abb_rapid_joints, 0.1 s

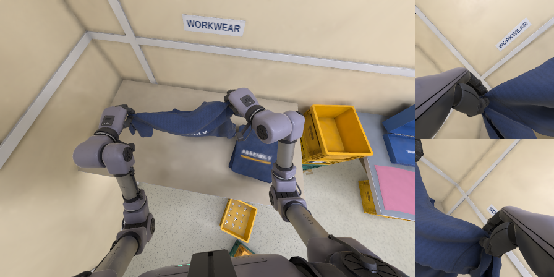R joints 16 12 125 -153 73 167, 536 -131 415, 50 10 -86, 78 39 50, 0, tips 16 46 121, 22 60 126, 5 60 126, -11 53 122, -29 52 109. L joints 9 6 131 8 -71 -3, 537 274 386, 51 0 -86, -85 13 -51, 0, tips 15 -49 121, 22 -60 126, 5 -58 125, -11 -53 122, -29 -54 109. Torso joints 679. Base. Camera 216 -6 886, 36 -4 -93, -11 -99 0
T_ROB_R: MoveAbsJ [16.4,12.2,125.0,-153.1,73.3,166.9], vmax, fine, tool0;
T_ROB_R: g_MoveTo 0.0;
T_ROB_R: Set_thumb [15.8,46.3,120.8];
T_ROB_R: Set_index [21.5,59.6,125.8];
T_ROB_R: Set_middle [5.0,60.5,126.3];
T_ROB_R: Set_ring [-11.3,53.0,122.0];
T_ROB_R: Set_little [-29.2,52.5,109.2];
T_ROB_L: MoveAbsJ [8.5,5.9,130.9,7.8,-71.5,-3.2], vmax, fine, tool0;
T_ROB_L: g_MoveTo 0.0;
T_ROB_L: Set_thumb [15.2,-49.1,120.7];
T_ROB_L: Set_index [21.6,-60.3,125.9];
T_ROB_L: Set_middle [5.0,-58.3,125.1];
T_ROB_L: Set_ring [-11.3,-53.0,121.6];
T_ROB_L: Set_little [-29.4,-53.6,109.1];
Set_torso [678.6];
Set_base [0.0,0.0,0.0];

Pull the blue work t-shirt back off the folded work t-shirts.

T_ROB_R: MoveAbsJ [19.1,12.2,125.5,-153.4,73.6,166.7], vmax, fine, tool0;
T_ROB_R: Set_thumb [21.6,77.9,100.2];
T_ROB_R: Set_index [19.5,33.4,113.6];
T_ROB_R: Set_middle [5.0,44.9,118.5];
T_ROB_R: Set_ring [-11.4,52.0,121.8];
T_ROB_R: Set_little [-29.4,52.4,109.3];
T_ROB_L: MoveAbsJ [11.1,6.9,131.4,8.5,-72.0,-2.2], vmax, fine, tool0;
T_ROB_L: Set_thumb [21.6,-79.9,99.2];
T_ROB_L: Set_index [19.5,-34.6,114.4];
T_ROB_L: Set_middle [5.0,-45.3,118.9];
T_ROB_L: Set_ring [-11.4,-53.3,121.5];
T_ROB_L: Set_little [-29.6,-53.5,109.2];
Set_base [-0.2,0.0,0.0];
